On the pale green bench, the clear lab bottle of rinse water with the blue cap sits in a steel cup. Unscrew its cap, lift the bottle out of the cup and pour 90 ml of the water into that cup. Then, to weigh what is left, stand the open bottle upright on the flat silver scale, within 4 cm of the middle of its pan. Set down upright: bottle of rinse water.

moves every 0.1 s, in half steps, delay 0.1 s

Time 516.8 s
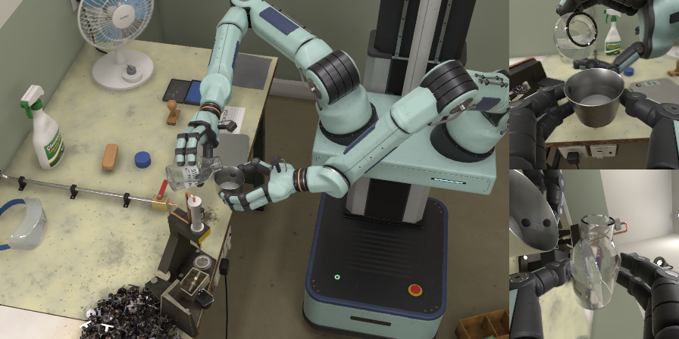C547 R460815542483509402471404496061t500459676i515541677m485543677e493799696 L484830543407531518520501598065t500546676i515456678m485460678e605741534

R506500503496500528500
R506498501497500526500
R508496501497500526500
R506494501497500526500
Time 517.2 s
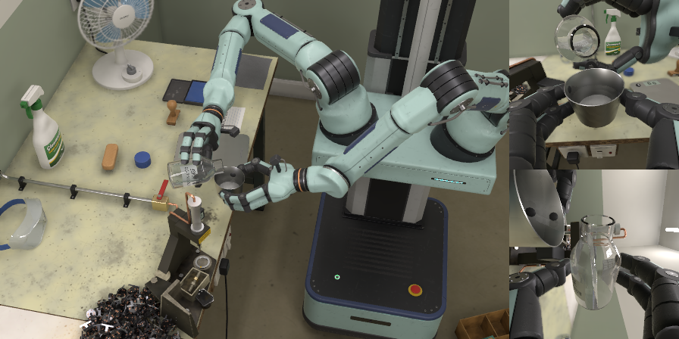C547 R461814542482502402493400499061t500459676i515541677m485543677e495808697 L484831543407531518520501598065t500546676i515456678m485460678e605741534

R506492501497500520500
R504494501498500514500
R504494501499500510500
R502496500497500510500e502508500
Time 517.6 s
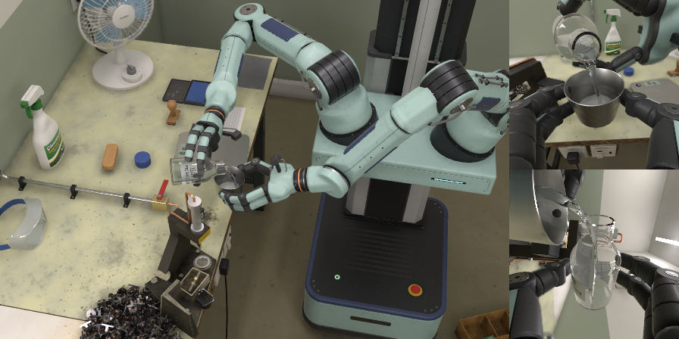C547 R462813542481499402502400500061t500459676i515541677m485543677e496812697 L484831543407531518520501598065t500546676i515456678m485460678e605741534

R502496500497500510500
R502496500499500510500
hold
hold
